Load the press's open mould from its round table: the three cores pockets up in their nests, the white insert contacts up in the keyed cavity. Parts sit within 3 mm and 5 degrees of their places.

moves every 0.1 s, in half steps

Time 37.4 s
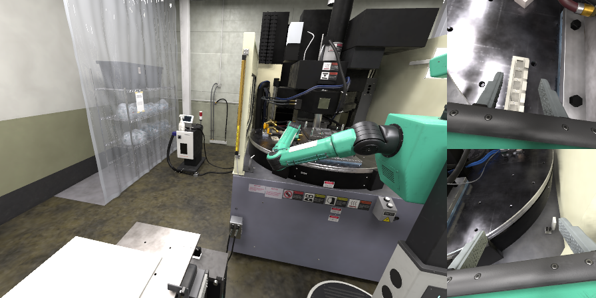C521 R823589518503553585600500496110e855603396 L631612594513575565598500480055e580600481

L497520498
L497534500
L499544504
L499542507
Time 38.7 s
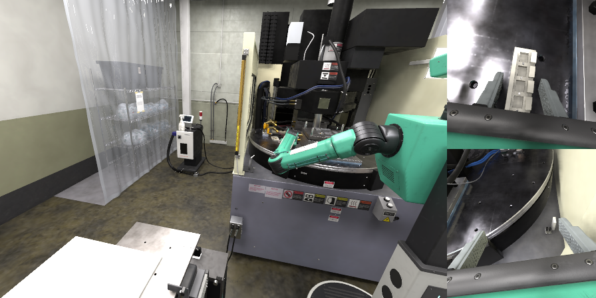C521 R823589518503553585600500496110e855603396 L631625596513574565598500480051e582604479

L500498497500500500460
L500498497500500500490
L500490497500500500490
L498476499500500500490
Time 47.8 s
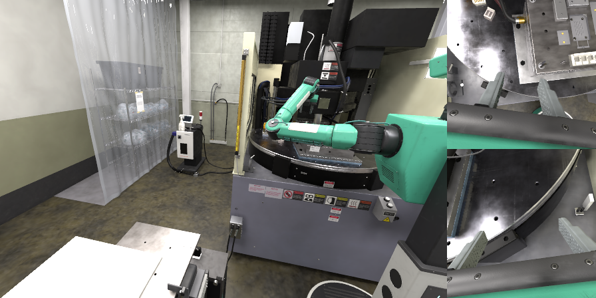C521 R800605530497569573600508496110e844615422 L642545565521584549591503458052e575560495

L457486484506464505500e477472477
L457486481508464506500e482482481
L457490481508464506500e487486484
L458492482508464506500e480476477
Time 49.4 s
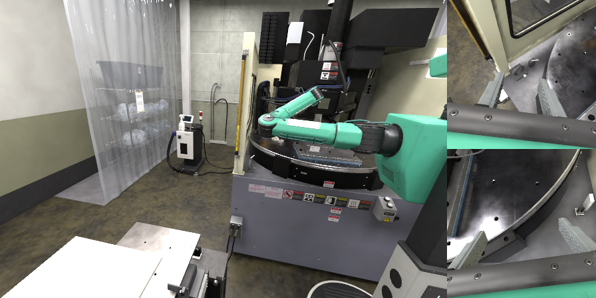C521 R800605530497569573600508496110e844615422 L602550549447565555579514559052e559551472

L490506490e497496495
L497500495500498500500
hold
hold
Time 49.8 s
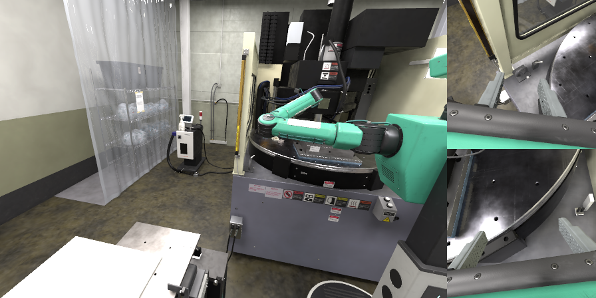C521 R800605530497569572600508496110e844615422 L600552548445564554577514562052e558550471

hold
hold
L502498497
L505498497
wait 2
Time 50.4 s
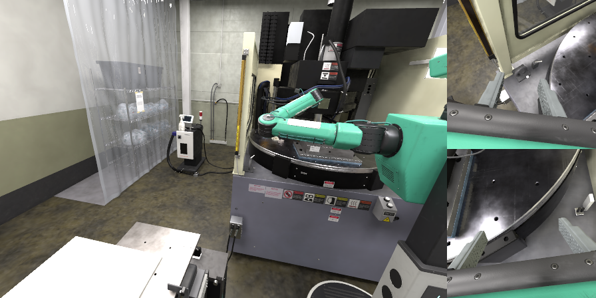C521 R800605530497569573600508496110e844615422 L601552548445564554577514562052e559550472

hold
B501503495
B503510482
B505520466
B508528453
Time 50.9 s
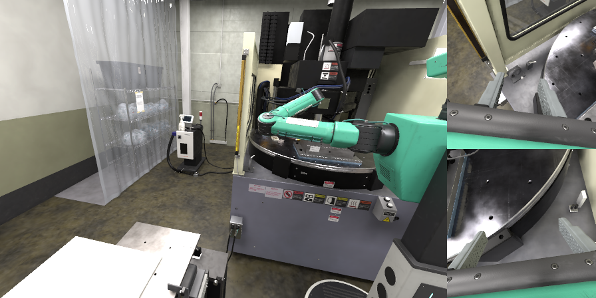C521 R804605526501569573599509490110e841615416 L606551556448564557581515557052e559550482

B511534442
B512537436
B511538435
L502496494 B511536438
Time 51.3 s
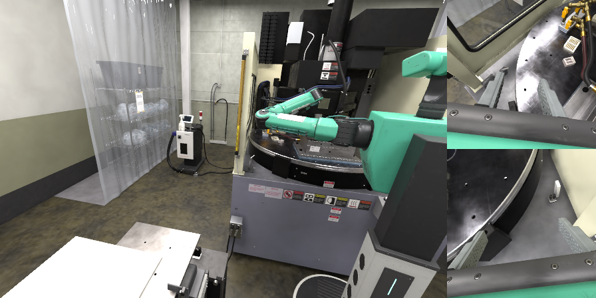C521 R812605515515569571595508471110e828615399 L623552582460564565590514541052e563551517

B509530447
B507523460
B504514475
B501507488
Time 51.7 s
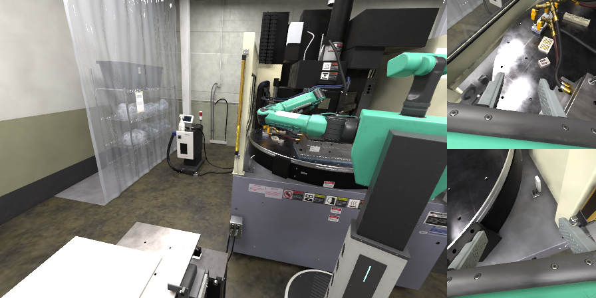C521 R816605506524569568591508459110e817615389 L637552596469564570595515529052e570550540

B499508487
B498516473
B497526457
B497534446
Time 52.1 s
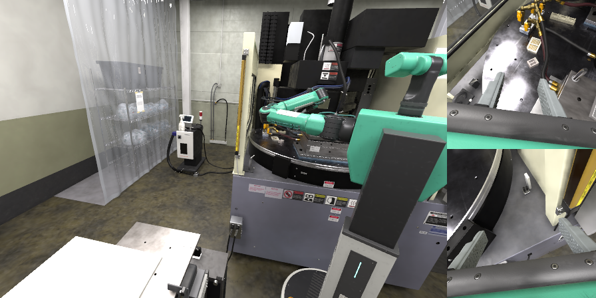C521 R818605496530569566587509452110e808615381 L647551601475564573597515521052e574550552

B497539439
B497541435
B497540437
B498535444
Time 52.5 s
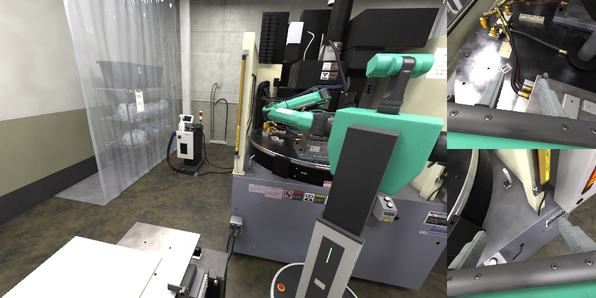C521 R814605479542569559577508436110e784615367 L667552615489564576599514502052e587550579

B498528454
B498518469
B499508486
B498506490
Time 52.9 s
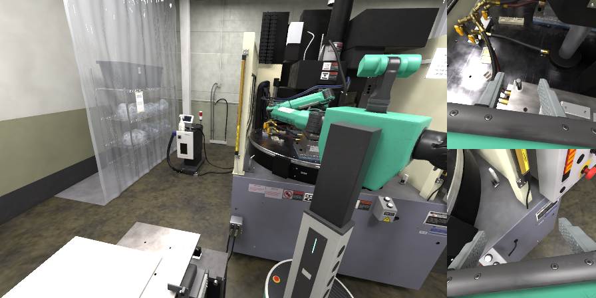C521 R812605470548569555570508429110e771615360 L679552619496564576599514492052e596550592

B493512478
B488522461
B485530449
B483535440
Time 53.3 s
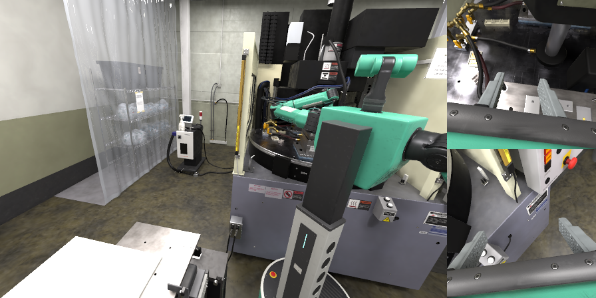C521 R807605456553569550562509422110e753615353 L691551619505564577597515482052e604550602

B482537435
B483536437
B484533442
B487526453
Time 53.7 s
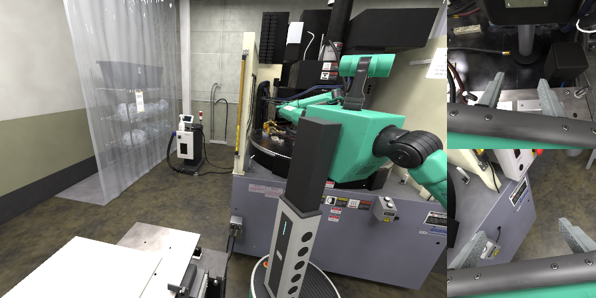C521 R792605437562569538546508411110e721615345 L709552619519564574592514463052e622550617

B491519466
B495509483
hold
hold
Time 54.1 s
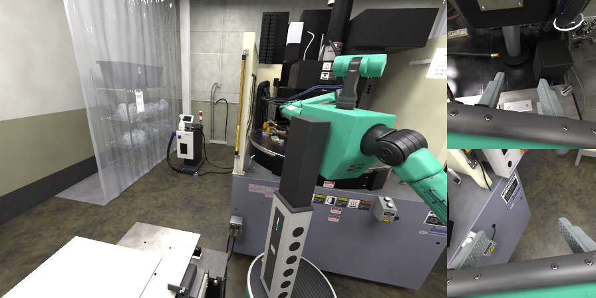C521 R787605430564569534540508409110e709615343 L716552618524564573589514458052e629551622

hold
hold
hold
hold
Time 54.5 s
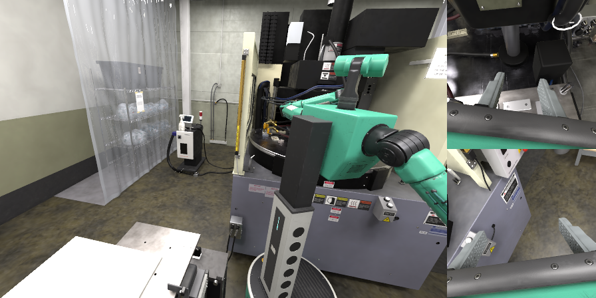C521 R787605430564569534540508409110e709615343 L716552617524564573589514458052e628550621

hold
hold
L486502504500496500460
L470506515497492500460
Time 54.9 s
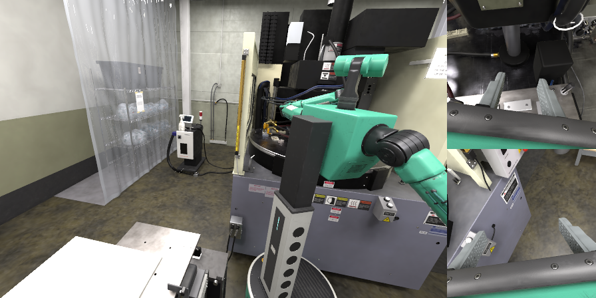C521 R787605430564569534540509409110e709615343 L715552618523564573590515459039e627550621

L448512530494486501461
L428516545494480501500
L422520553496480499500
L422522556496480499500
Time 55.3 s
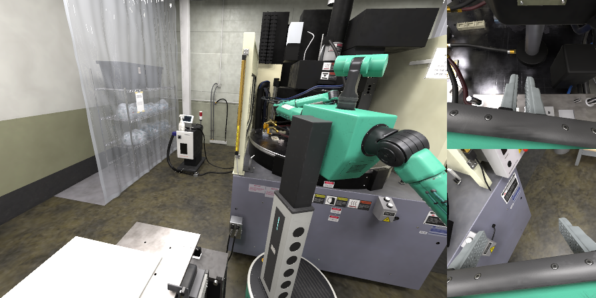C521 R787605430564569534540508409110e709615343 L702556627514567573594513470012e612548620

L424526560496480499500
L429528561497480498500
L433528562500480497500e435488479
L436530564500482497500e441494478
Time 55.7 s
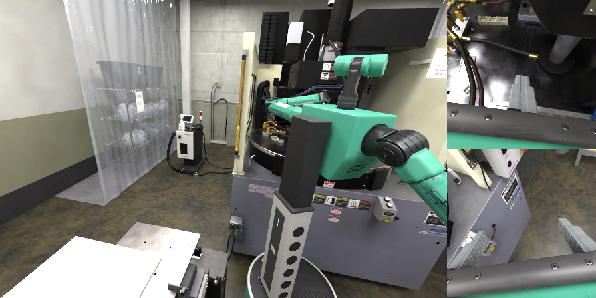C521 R787605430564569534540508409110e710615343 L686563641503569573598511485000e594544615

L439534567500484497500
L444538568500484497500
L448542569500482497500
L454544571500484497500
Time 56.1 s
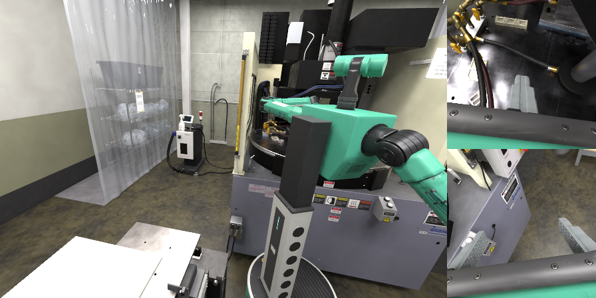C521 R787605430564569534540508409110e710615343 L674572657495569572600509498000e584542610

L460546570500484497500
L462548570501484498500
L467550571501486498500
L472552570500486497500
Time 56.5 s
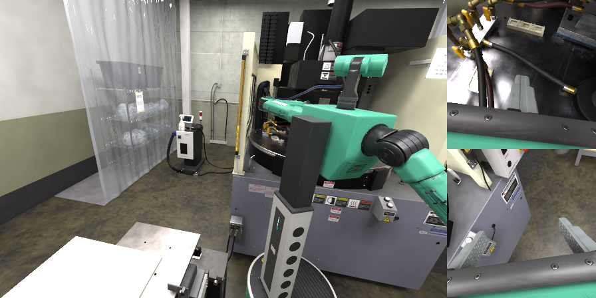C521 R787605430564569534540508409110e710615343 L666583674488569571599508510000e583540610

L477554571501486496500e521512512
L481554572501488496500
L488552573500490497500
L491552572501492498500
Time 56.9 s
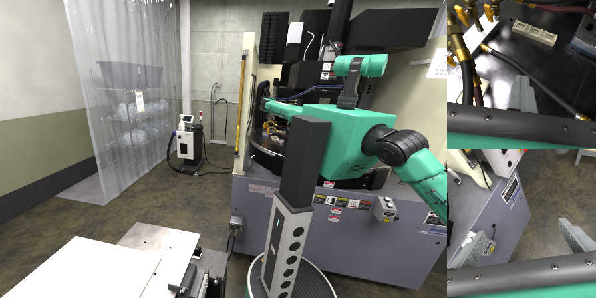C521 R787605430564569534540508409110e710615343 L661596691482570569598505520000e588542612

L496552573502494497500
L500550574502496497500
L507544577
L512542581502500497500
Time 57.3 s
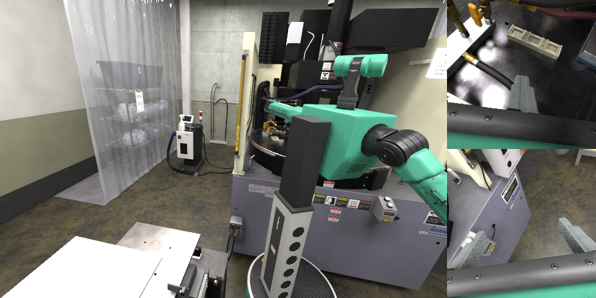C521 R787605430564569534540508409110e709615343 L661608708481570569597504523000e598546617

L518538583502504497500
L522530581504508498500
L527522578505510497500
L530514572505510497500
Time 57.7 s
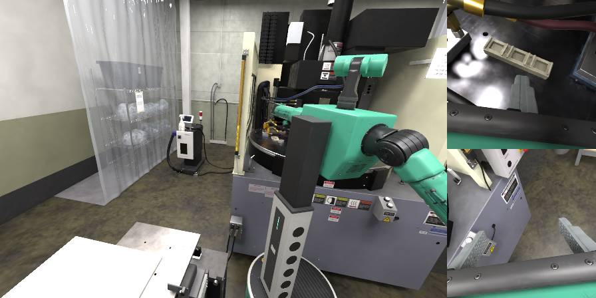C521 R787605430564569534540508409110e709615343 L665616727485569571598501520000e614553620

L528504558506510499500
L525500543504508501500
L517496526503506500500
L512496514501504498500
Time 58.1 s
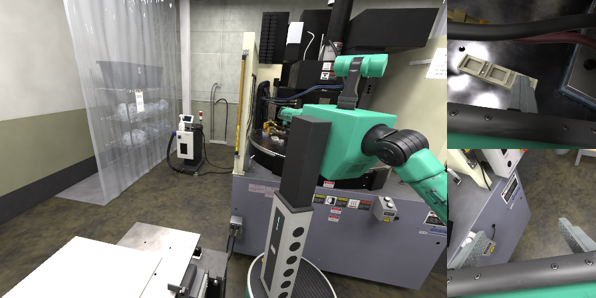C521 R787605430564569534540508409110e709615343 L670617738489567573599501514000e627559621

L506496505501504498500
hold
hold
hold
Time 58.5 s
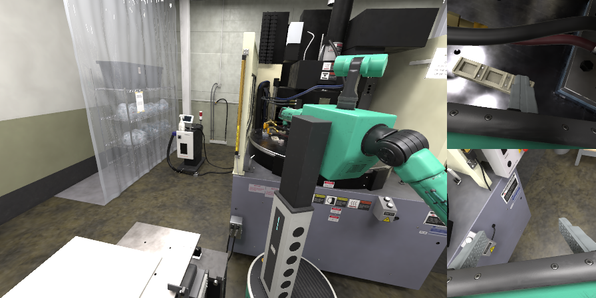C521 R787605430564569534540508409110e709615343 L671617739491567574599500513000e628559621

hold
hold
L501496496
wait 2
L500496497
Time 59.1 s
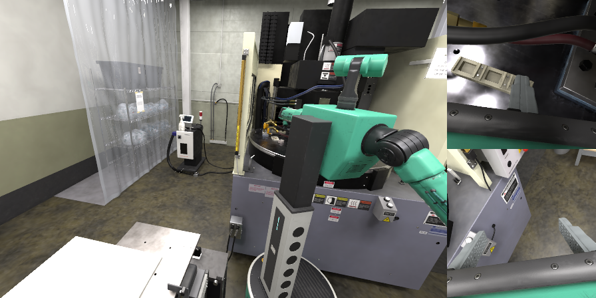C521 R787605430564569534540508409110e709615343 L671617739491567574599500513000e628559621

hold
hold
L498500499
L497504500
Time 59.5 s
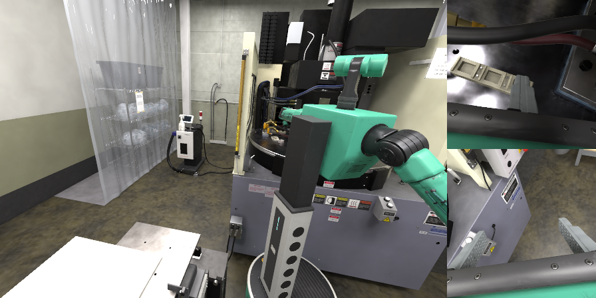C521 R787605430564569534540508409110e709615343 L671617740491567574599500513000e629559621

L497506500
L500506500
L499506502
L497506500
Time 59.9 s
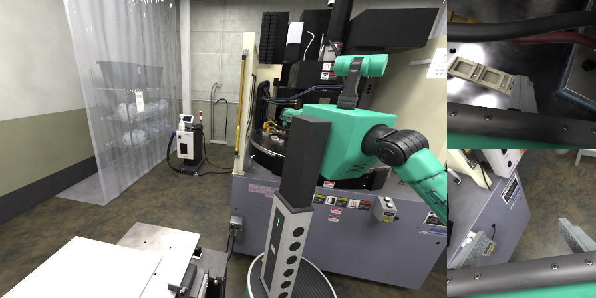C521 R787605430564569534540508409110e709615343 L671620741491567574599500513000e631561621

L497504500
L497504500
L498506499
L497506500
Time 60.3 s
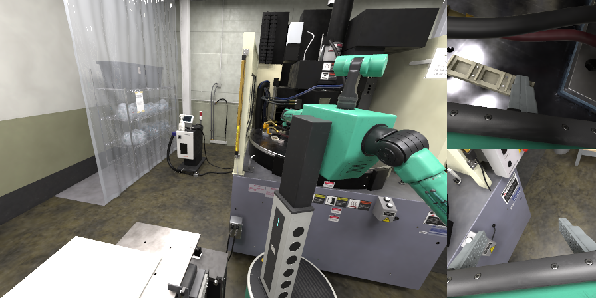C521 R787605430564569534540508409110e709615343 L671622741491567574599500513000e633562621

L497504500
L500506497
L498506496
L498506496
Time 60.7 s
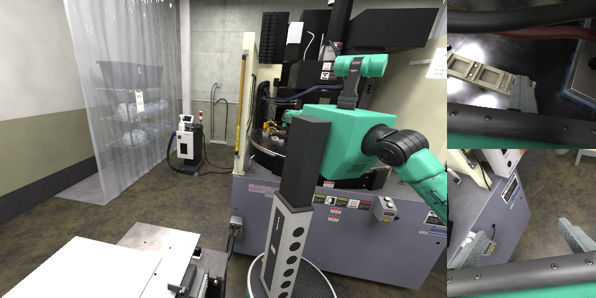C521 R787605430564569534540508409110e709615343 L671624742491567574599500513000e635564620

L498506496
L498508496
L498506496
L498496496
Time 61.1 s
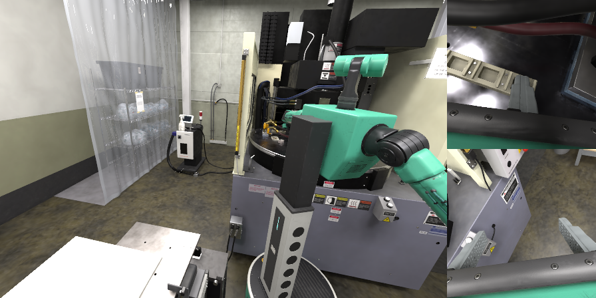C521 R787605430564569534540508409110e709615343 L671625742491567574599500513000e636565620

hold
hold
hold
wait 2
L499496492500504500500
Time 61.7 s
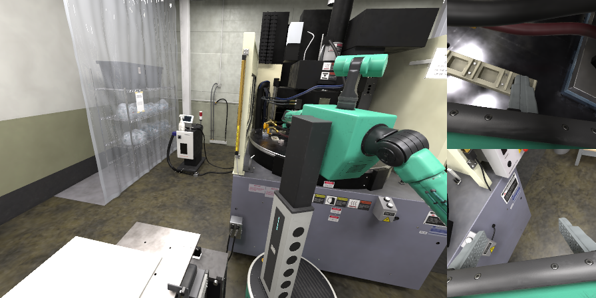C521 R787605430564569534540508409110e709615343 L671625742491567574599500513000e636565620

L498496486497508500500
L495498478493514499500
L495498468488520498500
L493498464487524500500
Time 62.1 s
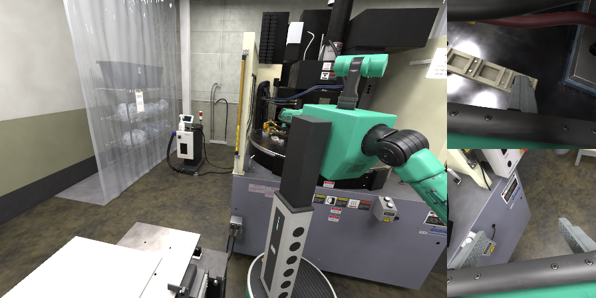C521 R787605430564569534540508409110e709615343 L670625738498571571600500502000e626561621

L493498464487526500500
L491498463487526500500
L489498466487526500500
L488498467486526502500
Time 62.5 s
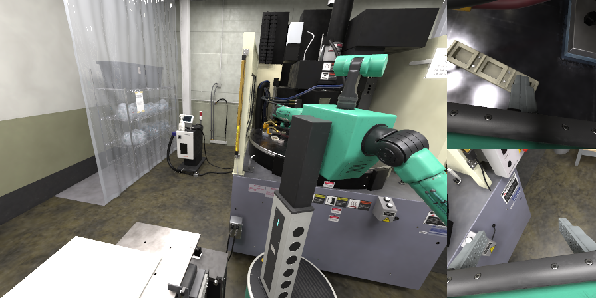C521 R787605430564569534540508409110e709615343 L669625730511577563598500482000e615555620

L485496468488526503500
L482498468488526503500
L481498469486526504500
L481498472488524506500
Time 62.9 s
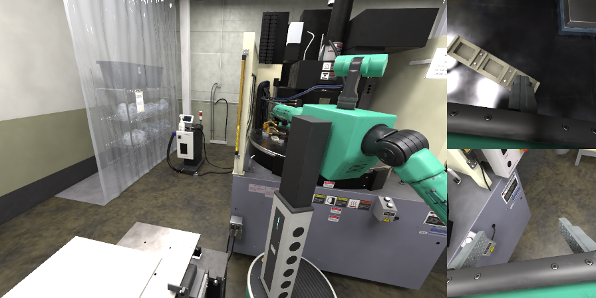C521 R787605430564569534540508409110e709615343 L666625724521583552593500463000e608551619

L481498475489522504500
L482498481492516504500
L487496487496510502500
L493490492
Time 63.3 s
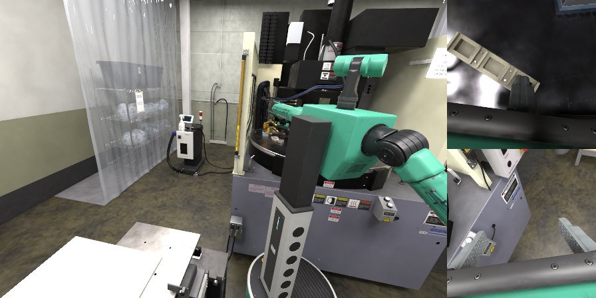C521 R787605430564569534540508409110e709615343 L663625720525586544587500451000e605548618

L497482498
L497478500500490500500
L495478503500478500500
L493484505503470500500
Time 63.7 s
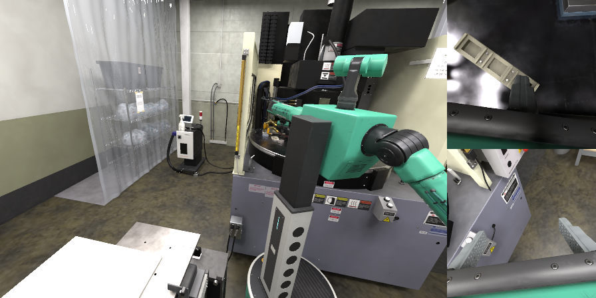C521 R787605430564569534540508409110e709615343 L662621720521587546591500458000e604548618

L492490507504466498500
L491492508504464498500
L492492507506464499500
L491494505506466499500
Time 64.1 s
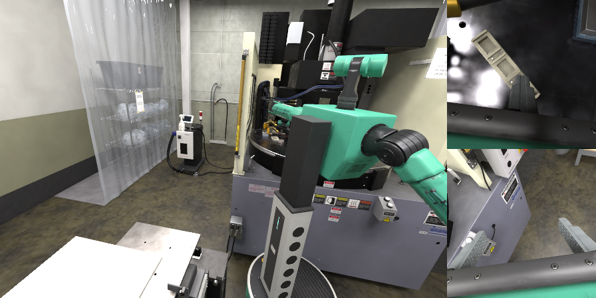C521 R787605430564569534540508409110e709615343 L660620723509585552599500484000e606549619

L491496505506466499500
L489496507507466501500
L491496505507464501500
L489496504507464501500
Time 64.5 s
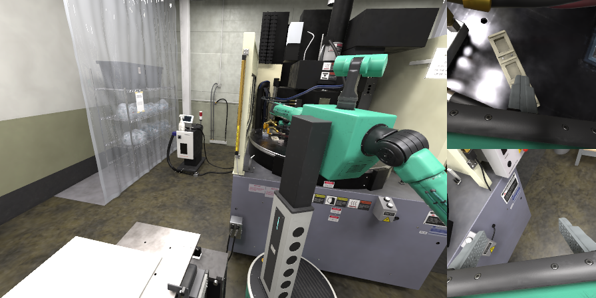C521 R787605430564569534540508409110e709615343 L658620724494583556599500511000e609551620

L491496505507466501500
L491494505509466502500
L490494503508466503500
L490494503508466503500
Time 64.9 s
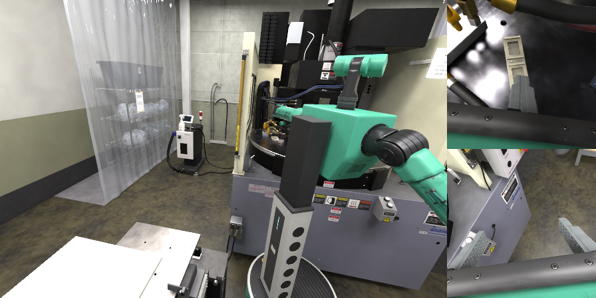C521 R787605430564569534540508409110e709615343 L656620726478579557593500537000e616555620

L490496503508464503500
L490496503508466503500
L490496503506470505500
L492496501506478505500
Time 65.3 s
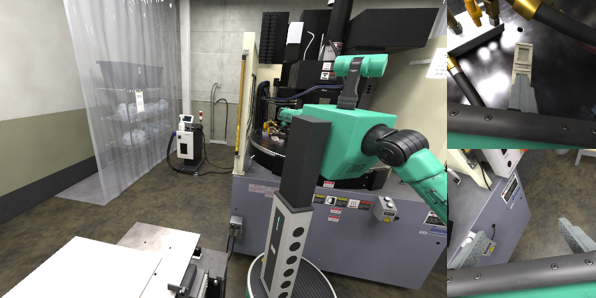C521 R787605430564569534540508409110e709615343 L655620727461576552581500559000e626560621

L494494498505486504500
L495494496
L498496496500498500500
hold
